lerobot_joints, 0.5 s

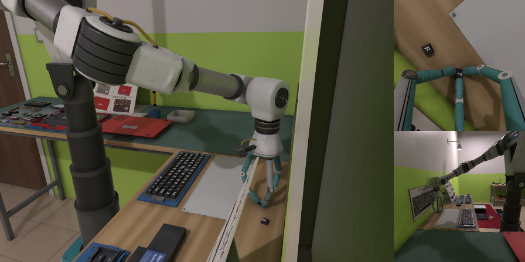R joints 65 28 -93 78 70 -72 -53, 623 -144 8, 0 0 -100, -30 96 0, 14, tips 0 -14 199, 12 7 199, -11 6 199. Torso joints 487. Base. Camera 628 -825 474, -24 90 -37, 97 25 -3
{"j1.pos": 65.4, "j2.pos": 27.6, "j3.pos": -93.1, "j4.pos": 77.5, "j5.pos": 70.4, "j6.pos": -71.6, "j7.pos": -53.4, "grip.pos": 8, "thumb_x.pos": 0.0, "thumb_y.pos": -14.2, "thumb_z.pos": 199.2, "index_x.pos": 12.0, "index_y.pos": 7.3, "index_z.pos": 199.1, "middle_x.pos": -10.8, "middle_y.pos": 6.3, "middle_z.pos": 199.1, "t1.pos": 487.3, "forward.pos": 0.0, "left.pos": 0.0, "turn_left.pos": 0.0}

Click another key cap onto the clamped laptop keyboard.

{"j1.pos": 63.5, "j2.pos": 32.7, "j3.pos": -90.5, "j4.pos": 95.9, "j5.pos": 65.3, "j6.pos": -78.1, "j7.pos": -8.1, "grip.pos": 6, "thumb_x.pos": 0.0, "thumb_y.pos": -13.4, "thumb_z.pos": 198.4, "index_x.pos": 9.4, "index_y.pos": 5.2, "index_z.pos": 198.2, "middle_x.pos": -9.0, "middle_y.pos": 6.0, "middle_z.pos": 198.8, "t1.pos": 487.0, "forward.pos": 0.0, "left.pos": 0.0, "turn_left.pos": 0.0}
